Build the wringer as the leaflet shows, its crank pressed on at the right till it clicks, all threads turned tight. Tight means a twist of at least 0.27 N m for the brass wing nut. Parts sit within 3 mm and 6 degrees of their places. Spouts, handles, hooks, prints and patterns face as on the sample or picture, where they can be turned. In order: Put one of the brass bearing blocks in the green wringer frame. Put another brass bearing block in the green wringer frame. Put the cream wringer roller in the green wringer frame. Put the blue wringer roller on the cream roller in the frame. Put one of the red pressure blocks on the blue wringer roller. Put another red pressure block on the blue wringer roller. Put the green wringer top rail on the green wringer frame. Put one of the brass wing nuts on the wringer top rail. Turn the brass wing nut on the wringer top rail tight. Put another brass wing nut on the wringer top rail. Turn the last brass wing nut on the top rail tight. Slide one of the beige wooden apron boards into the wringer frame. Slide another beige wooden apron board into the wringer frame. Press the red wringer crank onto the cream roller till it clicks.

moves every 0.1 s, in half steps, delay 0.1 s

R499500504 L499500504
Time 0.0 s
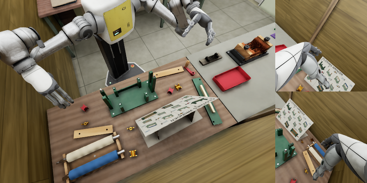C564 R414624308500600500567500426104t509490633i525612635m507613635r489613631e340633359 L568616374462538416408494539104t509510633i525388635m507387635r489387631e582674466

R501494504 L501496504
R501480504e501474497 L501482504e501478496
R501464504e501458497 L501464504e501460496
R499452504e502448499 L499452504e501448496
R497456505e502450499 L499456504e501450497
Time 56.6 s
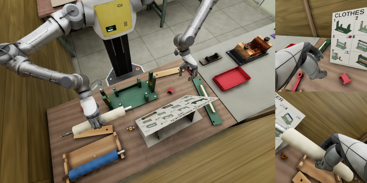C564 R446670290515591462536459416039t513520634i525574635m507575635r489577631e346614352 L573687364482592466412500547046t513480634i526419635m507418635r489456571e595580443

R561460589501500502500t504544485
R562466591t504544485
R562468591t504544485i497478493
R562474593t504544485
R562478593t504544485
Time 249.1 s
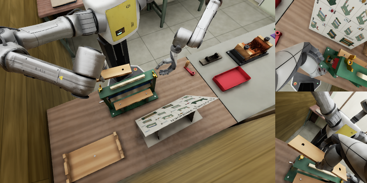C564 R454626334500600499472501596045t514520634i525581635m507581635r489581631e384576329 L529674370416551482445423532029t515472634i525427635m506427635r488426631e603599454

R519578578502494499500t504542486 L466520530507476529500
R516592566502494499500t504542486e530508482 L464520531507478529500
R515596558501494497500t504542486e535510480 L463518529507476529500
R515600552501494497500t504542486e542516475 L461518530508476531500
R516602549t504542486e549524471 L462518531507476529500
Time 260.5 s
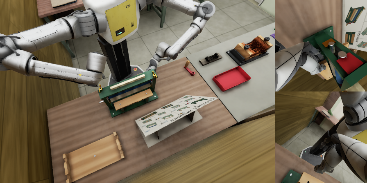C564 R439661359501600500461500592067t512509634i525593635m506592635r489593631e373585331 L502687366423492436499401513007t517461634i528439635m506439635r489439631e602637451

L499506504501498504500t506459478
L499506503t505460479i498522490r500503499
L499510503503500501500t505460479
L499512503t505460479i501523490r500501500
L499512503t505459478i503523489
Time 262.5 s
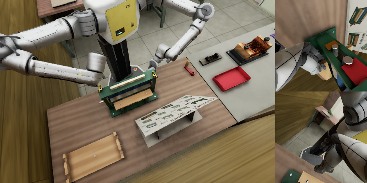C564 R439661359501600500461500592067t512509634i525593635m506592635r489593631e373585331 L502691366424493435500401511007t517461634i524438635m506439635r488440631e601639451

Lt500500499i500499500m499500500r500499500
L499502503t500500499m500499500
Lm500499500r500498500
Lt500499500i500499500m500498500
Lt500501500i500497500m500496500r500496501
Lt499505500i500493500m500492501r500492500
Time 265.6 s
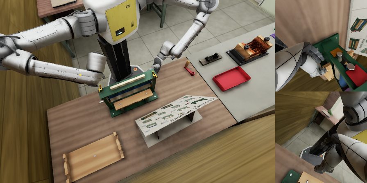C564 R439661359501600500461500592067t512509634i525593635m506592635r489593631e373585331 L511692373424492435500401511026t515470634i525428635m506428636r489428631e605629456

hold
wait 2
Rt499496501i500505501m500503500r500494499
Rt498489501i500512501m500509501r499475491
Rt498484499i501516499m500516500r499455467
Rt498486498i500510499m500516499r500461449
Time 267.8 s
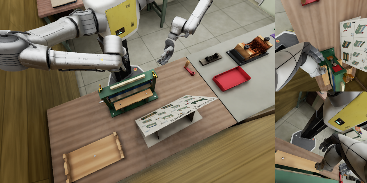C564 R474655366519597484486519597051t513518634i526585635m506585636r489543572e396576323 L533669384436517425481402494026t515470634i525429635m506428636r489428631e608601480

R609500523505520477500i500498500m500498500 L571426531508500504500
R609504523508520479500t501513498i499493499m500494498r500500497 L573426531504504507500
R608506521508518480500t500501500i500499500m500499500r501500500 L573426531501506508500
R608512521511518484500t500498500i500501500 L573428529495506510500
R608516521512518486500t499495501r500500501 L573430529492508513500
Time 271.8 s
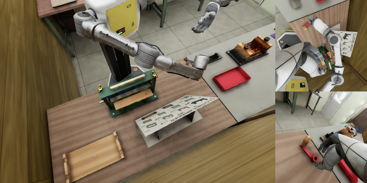C564 R600704389500600500565500576043t514521634i525580635m507580635r489543571e506624356 L580622403424492435500401512026t515470634i525429635m506428636r489428631e597596524

R496512501
R498526501
R496540501
R496542499
R496540499
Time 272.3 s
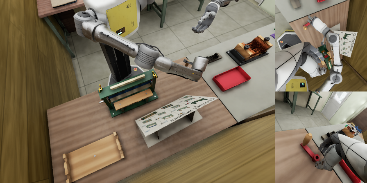C564 R600708389500600500565500576043t514521634i525580635m507580635r489543571e506628357 L580622403424492435500401512026t515470634i525429635m506428636r489428631e597595524

R498532501
R498520501
hold
hold
Rt500503500i500499500m500498500
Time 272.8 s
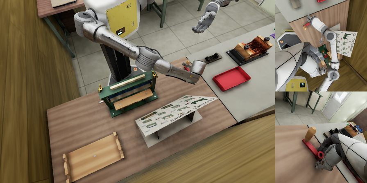C564 R600715389500600500565500576043t514521634i525580635m507580635r489543571e507634359 L580622403424492435500401512026t515470634i525429635m506428636r489428631e597595524

Rt501506500i500495500m500494500
Rt501509500i500492500m500491500
Rt502510500i500490500m500490500
Rt502510500i500490500m500495500
Rt501504500i500496500m500494500
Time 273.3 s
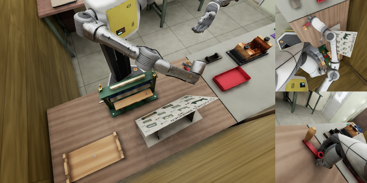C564 R600715389500600500565500576023t515531634i526571635m507570636r489543571e507634359 L580622403424492435500401512026t515470634i525429635m506428636r489428631e597595524

Rt500506498i499497499m500496499
Rt502522492i498490496m499490495r500500497
Rt504535484i497483493m499485491
Rt504536483i498482493m499484491r500500497
R496498501t504536483i498480493m500483492r500500497
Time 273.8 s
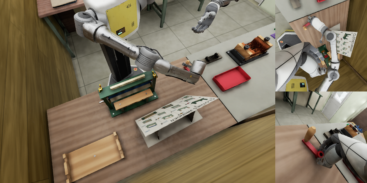C564 R600715389500600500565500576017t516535633i525570635m506566634r489543569e507634359 L580622403424492435500401512026t515470634i525429635m506428636r489428631e597595524

R496490501t504536483r500500497
R496478501t504535483r500500497
R496466499t503533485i496481493m498483492r500501497
R496458499t503530486i496482493m498484492r500501497
R496462499t502528488i496483494m498485493r500501497
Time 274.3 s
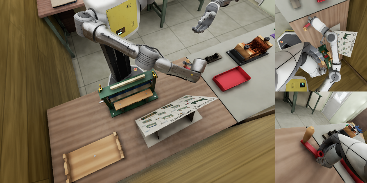C564 R600710389500600500565500576017t516535633i527570635m508567635r489544564e506631358 L580622403424492435500401512026t515470634i525429635m506428636r489428631e597595524

R496470501t502527489i496484495m498486494r500501498
R496484499t502527489m499487494r500501498
Rt502526489r500502499
Rt502526489i498483494
Rt502526489
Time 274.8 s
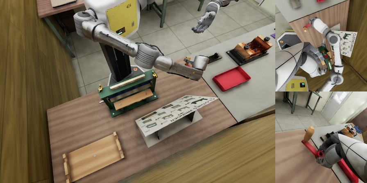C564 R600705389500600500565500576017t516535633i525570635m507567635r489546560e506625356 L580622403424492435500401512026t515470634i525429635m506428636r489428631e597595524

R496498499t502528488 Lt500498500i500502500m500503500r500502500
R491488492497498499500t502529488i498482494m499486494 Lt501495500i500505500m500506500r500505500
R484474482497496497500t502530487i498482493m499486493 Lt501495500m500506500
R470454468492490494500t502529487 Lt501495500i500505500m500506499r500505500
R461436452489486493500t502529488 Lt501495500i500505500m500506499r500505500
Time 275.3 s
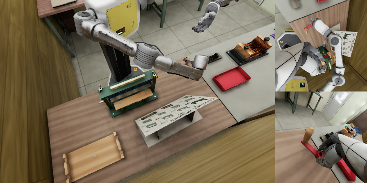C564 R598702386502600498563501578017t516535633i526570635m507567634r489547560e505623354 L580622403424492435500401512016t516466634i525433635m506434636r489432631e597595524

R454422444487482492500t502530488 Lt501495500i500505500m500506500r500505500
R451416440486482490500t502531487 L494502500t501495500i500505500m500505500r500505500
R450416438486480490500t502531487 L487512494497502499500t501495500i500505500m500505500r500505500
R448418437486480490500t502530487 L478528484497504499500t501495500i500506500m500505500r500505500
R443422437484480490500t502530487 L463550470497506497500t501495500i500505500r500505500
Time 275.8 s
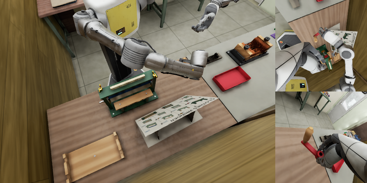C564 R588682371512598486550506586017t516535633i526569635m506566634r489547560e494604340 L578624402423492436500401513000t517458635i525441636m506443635r489440631e597596524

R440424438484480490500t502530487 L449568460496508493500t501490497i499506498m500503499
R435426437484480490500t502530487 L440580452493510492500t503476490i497514494m500507496
R433428436484478490500t502530487 L437584449493510492500t503476490i497514494
R431430436484478490500t502530487 L437586449493510492500t502482493i497512496m500505498e529548429
R427434438484478490500t502530487m499487494 L435586450495510491500t501493497i498506497m500502499e526546426
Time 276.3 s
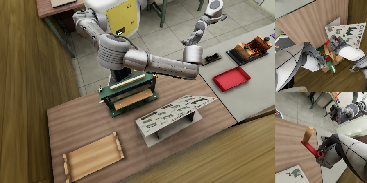C564 R573663355526594476535514592017t516535633i526569635m506566634r489547560e476588329 L565642391418493443496402518000t518451633i526444636m506447634r489445631e604605513

R423438439484478489500t502530487 L435586450495508491500t500501500i499502499m500500501e521552424
R419442438482478489500t502530487e410464477 L434586448493508492500e518556420
R415444440482478489500t501530487i497482493 L437584449493510492500t500498499i499503499e513556418
R413446440482478489500t501531487i497481493 L437584449495510491500m500500499e509552411
R409456440482476489500t501531487m500487494 L437588449495510491500e503556413
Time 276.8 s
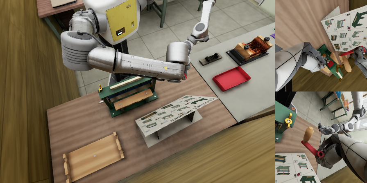C564 R554647339541585468519526595017t516535633i526570635m506566634r489547560e452578322 L549664378413495452492403524000t518454634i525444636m506446635r489445631e609619494

R409458440481476487500t501531487 L437586449495510491500
R403462441481476487500t501530487i496481493 L437586449493510492500m500501500
R400466445481476487500t501530487 L439580450493508492500
R398472445479474488500t501530487 L445564459496506493500
R396476448479474488500t501530487 L451544468498504494500
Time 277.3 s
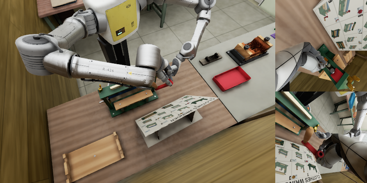C564 R531636324558573465504540591017t516535633i525570635m506566634r489547560e423576318 L533685365408498460488406531000t518454634i525444636m506446635r489445631e607635473

R395482450479474486500t501531486 L464524480
R391488452479474486500t501531486 L475510489499500498500
R388494455479474486500t501531486e387520529 L486502496
R389500458479472486500t500531486i497480492
R391508464477472487500t500531486m500486494
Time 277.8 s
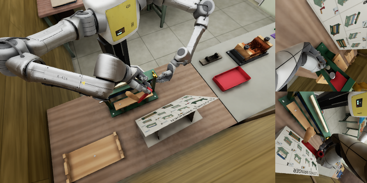C564 R505632312575558468490558581017t516535633i525570635m506566634r489547560e392582323 L526689361408500461487406532000t518454634i525444636m506446635r489445631e605639463

R392514466476472485500t500531486
R392520472478472484500t500532486i498479492
R395526476478472484500t500532486
R399534481477472487500t500531486
R401540486477472487500t500531486i497480492
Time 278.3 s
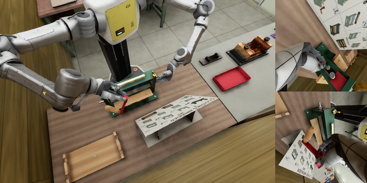C564 R478635304589541479481574564016t516535633i526570635m506566634r489547560e366588336 L526689361408500461487406532000t518454634i525444636m506446635r489445631e605639463

R403546492476472485500t499530487m500487494
R406552497476472485500t499530487
R412558502476472485500t499530487
R416564507476472485500t499530487
R420572512476472485500t499530487e473508534
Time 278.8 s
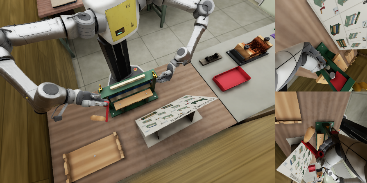C564 R456646303596526493479587545017t516535633i525570635m506566634r489547560e351589351 L526689361408500461487406532000t518454634i525444636m506446635r489445631e605639463

R424578519476472485500t499530487
R430582525476472485500t499530487
R434588530476472485500t499530487
R440592536479472486500t498530487
R449592538479474486500t498530487e514498479
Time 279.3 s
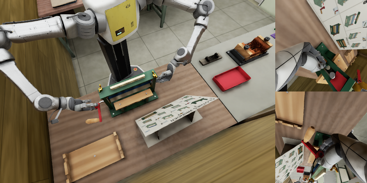C564 R436668309598512516485597520017t516535633i525570635m506566634r489547560e346590357 L526689361408500461487406532000t518454634i525444636m506446635r489445631e605639463

R456590540479476488500t498530487e520498470
R462582538480478490500t498530487e521506468
R471560528485484492500t498530487
R482538521490490495500t498530487
R492520513t498530487
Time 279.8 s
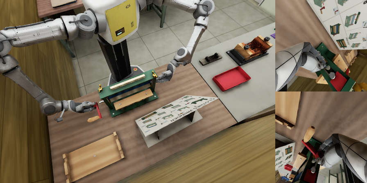C564 R425687317595505532493600503017t516535633i525570635m506566634r489547560e350592351 L526689361408500461487406532000t518454634i525444636m506446635r489445631e605639463

R496510508497498499500t498530487
R499502504498498501500t498530487
R501500502t497530487
Rt497530487
Rt497530487
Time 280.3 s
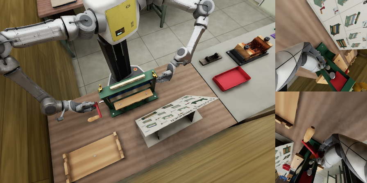C564 R425689318594505534494600501017t516535633i525570635m506566634r489547560e351593350 L526689361408500461487406532000t518454634i525444636m506446635r489445631e605639463

Rt497530487
Rt497530487
Rt497530487m500488495 Lt500498499
Rt497530487
R501500502499500498500t497530487
Rt496530487
Rt496529487 L501502504
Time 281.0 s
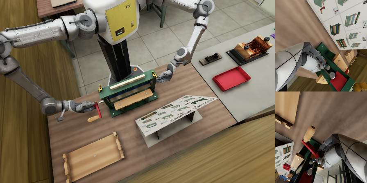C564 R425689318594505534494600501017t516535633i525570635m507566635r489547560e351593350 L526689361408500461487406532000t518455634i525444636m506447635r489445631e605639463

R499500504t496529488 L504502505
Rt496529488
Rt496529488
Rt496529488
Rt496529488
R503502503t496529488
R508500506500498500500t496529488
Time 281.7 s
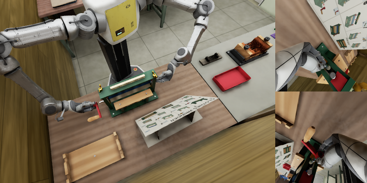C564 R425689318594505534495600501017t516535633i525569635m507566635r489547560e351593350 L527689361408500461487406532000t518455634i525444636m506447635r489445631e605639464

R513500506501496502500t496529488
R513500508501494502500t496529488 Lt501497499
R513500508t495529488
R513500508t495529488
R513500506t495529488
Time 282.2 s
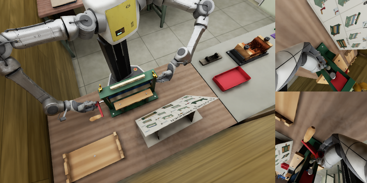C564 R427689320593505537494600502017t516535633i525569635m507566635r489547560e351593349 L527689361408500461487406532000t518455634i525444636m506447635r489445631e605639464

R511500507t495529488
R509500508t495529488
Rt495529488
Rt495529488
Rt495529488
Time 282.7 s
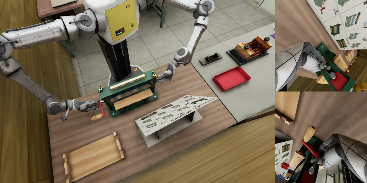C564 R430689321593505537494600502017t516535633i525569635m507566635r489547560e352593348 L527689361408500461487406532000t518455634i525444636m506447635r489445631e605639464

Rt495529488
Rt495529488
Rt495529488
R504502505t494529488
Rt494529488
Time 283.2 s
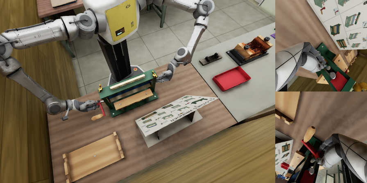C564 R430689321593505537494600502017t516535633i525569635m507566635r489547560e352593348 L527689361408500461487406532000t518455634i525444636m506447635r489445631e605639464

R503500503t494529488
Rt494529488
Rt494529488
Rt494529488
R504502505t494529488
R511502509t494529488
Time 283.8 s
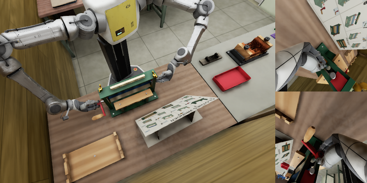C564 R430689321593505537494600502017t516535633i525569635m507566635r489547560e352593348 L527689361408500461487406532000t518455634i525444636m506447635r489445631e605639464

R516500510t494529488
R518500511t494529488
R516500510t494529488 L499500503
R511500507t493529488 L494500502
R511500507t493529488 L491502499
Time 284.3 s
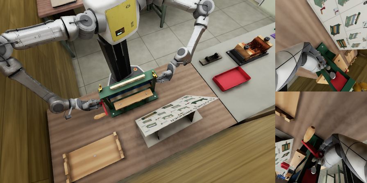C564 R433689322593505536494600502017t516535633i525569635m507566635r489547560e352594348 L526689361408500461487406532000t518455634i525444636m506447635r489445631e605639464

R513500508t494529487 L491502499
R513500508t494530487 L489500497i500501500
R516500510t494532486i498480492m499487495 L484500497
Rt495534485i497479491m499486494
R516500510t504537483i497482494m499483492 L482498497t501496499
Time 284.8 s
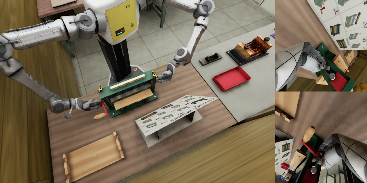C564 R434689322593506536493600502016t516534633i526569634m506565634r489547560e352594348 L526690360408500460486406531000t517456634i525447635m506447635r489445631e605639463

Rt504537483 Lt501492497i500501499
Rt504537483
Rt504536482i498481493 Lt501492498m500501500r500504500
R516500511t504536483 Li499502500
R521500512t504536483 L480498496
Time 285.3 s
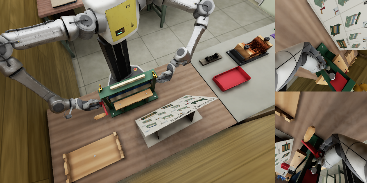C564 R434689322593506536493600502016t516535632i526569635m506566634r489547560e352594348 L526690360408500460486406531000t518456634i525446635m506447635r489447632e605639463

R523500513t504536483 L477498495i499503499
R526500515t504536483 L475498495t501491498
R528500516t504536483m499484492 L471498495t501491498
R531500517t504536483 L470498493t501491497
Rt504536483 L468498494t501491497
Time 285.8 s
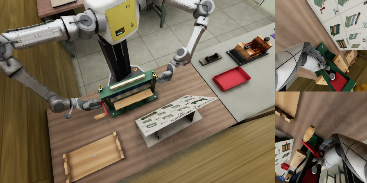C564 R435689322593506536493600502016t516535632i526569634m506565634r489547560e352593348 L526690360408500460486406532000t517456635i525446635m506447635r489449631e605639463

Rt504536483 Lt501491497
Rt504536483
Rt504536483
Rt504536483
Rt504536483
R526500515t504536483 L473498496
R521500512t504536483 L478498497
R516500510t504536483 L483498499
R511502509t504536483 L487498500
R507502508t504536483 L491498503
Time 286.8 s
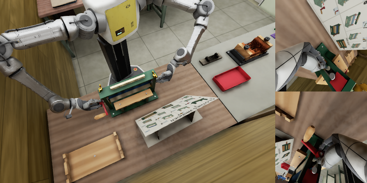C564 R434689322593506536493600502015t516536632i526570634m505565634r489547560e352594348 L526690360408500460486406532000t517456635i525446635m506447635r489449631e605639463

R502500506t504536483 L495498504t501491497
R499500503t504536483 L499500504t501493498m500500499r500498500
R496502501t504536483 L504500505t501492498r500496500e500496500
Rt504535483 Lt501491497i499505498m500501499e502490499
R497502503t504535483 Lt501490497i499506498
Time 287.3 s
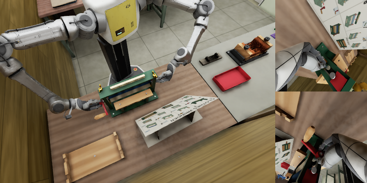C564 R434689322593505537494600502016t516536632i526570635m505565634r489547560e352594347 L526689361408500461487406532000t518454634i525444636m507446635r489446631e605639463

Rt504535484 Lt501491497i498507498m500502499
Rt504535484 Lt501490496
Rt504534484 Lt501492497i498506497
Rt504534484 Lt500495499i499505498m500501500
R499502504t504533485i497482494m501485493 Lt500498499i500503499
Rt504533485 Lt500498499i500503499
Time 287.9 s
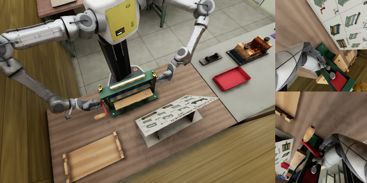C564 R434689322593505537494600502016t516536633i526570635m505565634r489547560e352593347 L527689361408500461487406532000t518453634i525444636m507446635r489445631e605638463

Rt504533485 Lt500499499i500502499m499500500
Rt504532486m499485492 Lt501497499i499502499
Rt504532486i496483494 Lt501496499i499503499
Rt504531486 Lm500501500
Rt504531487
Rt504532486
Rt504533485i498482494 Lt501497499i499503499
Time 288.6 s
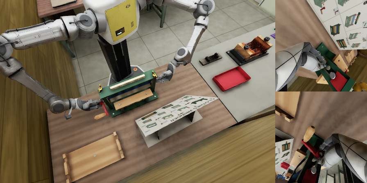C564 R434689322593505537494600502016t516535633i525570635m506566634r489547560e352593347 L526689361408500461487406532000t518454634i525444636m506446635r489445631e605638463

Rt504533485
Rt504533485
Rt504533485
Rt504533485
Rt504533485
R501500502505500503500t504532485i497483494
R501500502513500506500t504532486
R501502502520498508500t504532486
R501502502527498510500t504533485
R501502502529500511500t504533486m499484492
